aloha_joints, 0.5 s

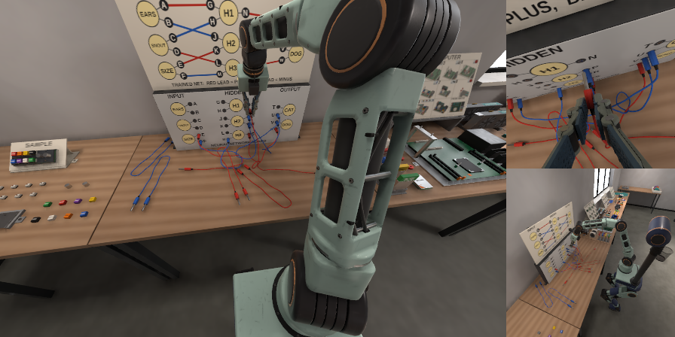R joints 18 23 32 83 -19 56 18, 641 54 248, 38 1 -93, 1 -100 -1, 13. Torso joints 237. Base. Head -7 47. Camera -1 125 592, 67 -9 -73, -13 -99 0
[0.309, 0.407, 0.565, 1.445, -0.324, 0.975, 0.306, 0.09, 0.237, 0.000, 0.000, 0.000, -0.127, 0.825]

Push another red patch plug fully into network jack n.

[0.295, 0.456, 0.559, 1.377, -0.336, 0.995, 0.282, 0.00, 0.237, 0.000, 0.000, 0.000, -0.127, 0.824]
